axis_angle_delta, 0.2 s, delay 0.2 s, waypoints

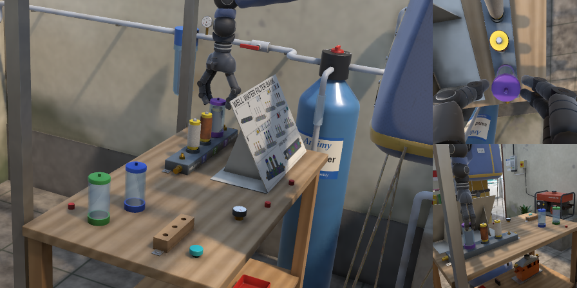R 799 -537 168, 0 0 -100, 98 -20 0, 63, tips 0 -43 176, 15 42 178, -15 43 178. Base. Camera -21 1427 798, 36 -87 -35, -91 -41 8

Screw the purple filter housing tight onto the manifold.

position: 0.1 -0.2 0.1; rotation: 0.00 0.00 1.00 46.5; gripper: 6.4; thumb: 0.0 0.0 0.0; index: 0.0 0.0 0.0; middle: 0.0 0.0 0.0
base: 0.0 0.0 0.0
